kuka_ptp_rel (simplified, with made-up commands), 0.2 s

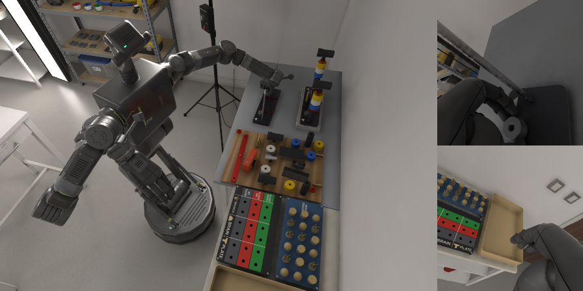R joints 98 64 -48 115 -95 109 -134, 381 -305 450, 0 0 -100, 100 0 0, 96, tips 15 -12 123, 21 106 124, 4 106 125, -13 107 122, -28 104 102. L joints 53 73 -74 64 59 -91 129, 315 690 31, -1 0 -100, 70 -72 -1, 32, tips 15 -23 124, 23 -70 126, 5 -70 126, -10 -41 57, -22 -40 52. Torso joints 381. Base. Camera 770 -511 1126, -36 50 -79, 84 54 -5

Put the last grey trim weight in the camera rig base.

L: GRIP(45.7)
L: SET_thumb({thumb_x 0.1, thumb_y 1.5, thumb_z -0.1})
L: SET_middle({middle_x 1.0, middle_y 0.3, middle_z 0.0})
L: SET_ring({ring_x 0.0, ring_y -0.7, ring_z 3.2})
L: SET_little({little_x -0.1, little_y 0.2, little_z 2.2})
